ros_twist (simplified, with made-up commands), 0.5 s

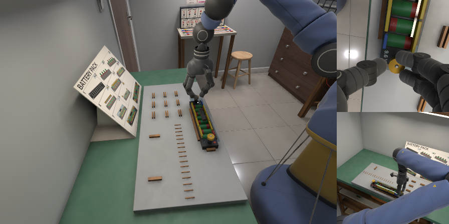R 486 -548 912, 1 0 -100, 92 -40 1, 14, tips 0 -20 176, 15 13 175, -15 21 177. Base. Camera 930 -92 1332, -40 -66 -64, -83 55 -5

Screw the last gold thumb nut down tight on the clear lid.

twist: {linear: {x: 0.000, y: -0.003, z: -0.001}, angular: {x: 0.01, y: 0.01, z: 0.41}}
gripper: {position: 0.033}
thumb: {thumb_x: 0.000, thumb_y: 0.002, thumb_z: -0.002}
index: {index_x: 0.000, index_y: 0.022, index_z: 0.004}
middle: {middle_x: 0.000, middle_y: 0.001, middle_z: 0.000}
cmd_vel: {linear: {x: 0.000, y: 0.000}, angular: {z: 0.000}}
